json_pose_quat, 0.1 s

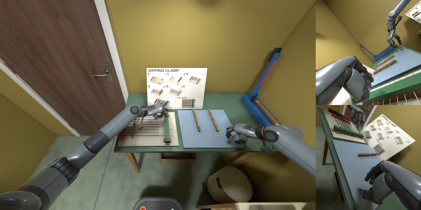R 445 -419 69, 0 0 -100, 84 54 0, 26, tips 17 25 123, 25 68 125, 6 68 124, -13 40 67. L 590 -48 93, 20 -57 -80, -26 75 -60, 0, tips 23 -44 81, 23 -47 124, 6 -44 75, -13 -40 67. Base. Head 0 46. Camera 156 0 649, 69 0 -73, 0 -100 0
{"right": {"position": [0.445, -0.419, 0.069], "rotation": [0.002, 0.479, 0.878, 0.000], "gripper": 0.026, "thumb": [0.017, 0.025, 0.123], "index": [0.025, 0.068, 0.125], "middle": [0.006, 0.068, 0.124], "ring": [-0.013, 0.040, 0.067]}, "left": {"position": [0.590, -0.048, 0.093], "rotation": [0.056, -0.157, 0.935, -0.314], "gripper": 0.000, "thumb": [0.023, -0.044, 0.081], "index": [0.023, -0.047, 0.124], "middle": [0.006, -0.044, 0.075], "ring": [-0.013, -0.040, 0.067]}, "base": [0.000, 0.000, 0.000], "head": [0.001, 0.798]}

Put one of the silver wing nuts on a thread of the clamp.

{"right": {"position": [0.443, -0.423, 0.061], "rotation": [0.000, 0.474, 0.881, -0.002], "gripper": 0.027, "middle": [0.006, 0.068, 0.125]}, "left": {"rotation": [0.056, -0.157, 0.935, -0.313], "thumb": [0.023, -0.044, 0.080], "index": [0.023, -0.046, 0.124]}}
